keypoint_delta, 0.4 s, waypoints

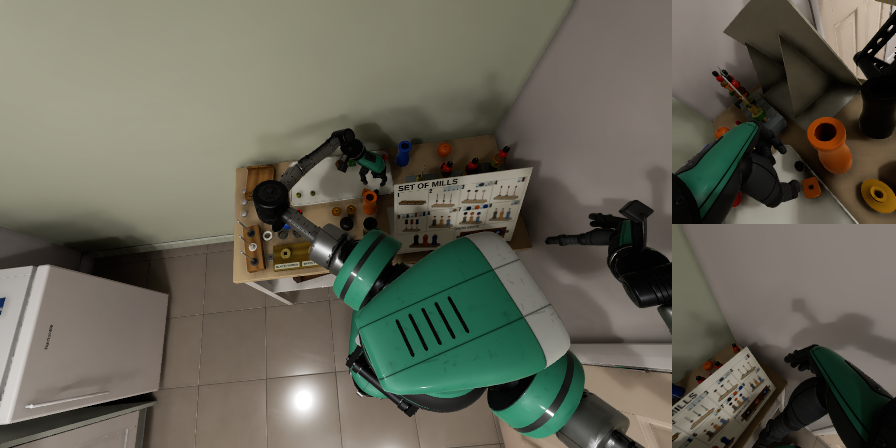R 433 632 217, -32 84 44, 90 13 42, 96, tips 15 -12 123, 21 106 124, 4 106 125, -13 107 122, -28 104 102. L 47 999 548, 0 99 -16, -98 4 20, 27, tips 15 -17 124, 15 -76 126, 6 -44 74, -10 -40 66, -21 -39 59. Base. Camera 1070, -9 93 36, 100 9 0

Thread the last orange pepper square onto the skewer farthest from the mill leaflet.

R500500500t500500500 L476524485491501525495504506t500501500i500500500m500500500r500500499l500500500 B500500500
